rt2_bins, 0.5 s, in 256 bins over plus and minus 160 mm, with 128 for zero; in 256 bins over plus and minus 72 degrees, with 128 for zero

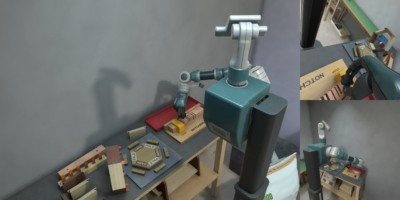R 462 -162 121, 0 0 -100, -46 89 0, 29, tips 14 24 124, 23 68 126, 5 66 125, -11 43 56, -22 42 51. Base. Camera -408 823 1186, 62 -52 -59, -67 -74 -5

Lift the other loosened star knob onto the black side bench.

0 84 74 119 128 128 86 219 128 128 128 128 128 128 128 128 128 128 128 128 128 128 128 128 128 128
